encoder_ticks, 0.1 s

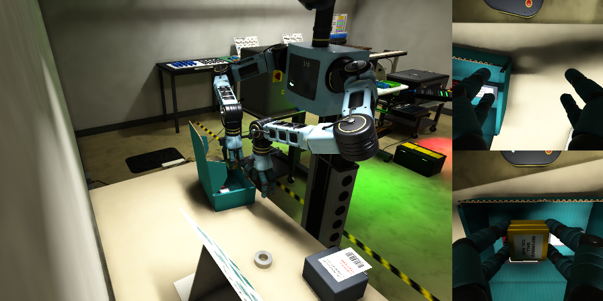R joints 73 22 -99 101 72 -79 -8, 389 -21 109, -1 0 -100, 0 100 0, 38, tips 18 -26 130, 19 28 131, -19 28 131, -19 -26 130. L joints 65 53 -93 123 64 -79 -7, 357 163 112, 1 -1 -100, -18 98 -1, 90, tips 19 53 131, 19 -53 132, -19 -53 132, -19 53 131. Torso joints 843. Base. Camera 748 928 689, -29 -84 -46, -94 33 -1
2883,2294,919,3197,2864,1154,1961,38,18,-26,130,19,28,131,-19,28,131,-19,-26,130,2784,2656,993,3448,2776,1152,1969,90,19,53,131,19,-53,132,-19,-53,132,-19,53,131,843,0,0,2048

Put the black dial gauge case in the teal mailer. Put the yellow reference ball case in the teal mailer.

2856,2145,923,3064,2856,1156,1980,23,18,4,116,19,-18,104,-19,-19,104,-19,19,104,2772,2824,1008,3460,2807,1200,1909,89,19,53,131,19,-53,132,-19,-53,132,-19,54,131,843,0,0,2048
